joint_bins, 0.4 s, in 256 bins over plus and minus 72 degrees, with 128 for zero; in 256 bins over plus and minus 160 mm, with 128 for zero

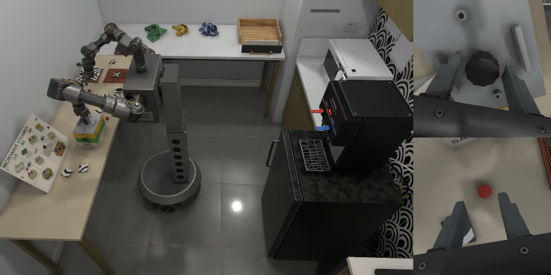R joints 102 46 -124 92 -52 -9 -38, 616 -399 95, 34 -4 -94, -12 -99 0, 40. L joints 118 6 -127 111 -50 15 -115, 467 83 163, 1 0 -100, -80 60 -1, 53. Torso joints 754. Base. Camera -355 1400 1522, 1 -65 -76, -100 -2 0

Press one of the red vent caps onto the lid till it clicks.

116 124 128 117 137 126 123 93 134 135 130 127 125 136 131 124 128 128 128 128
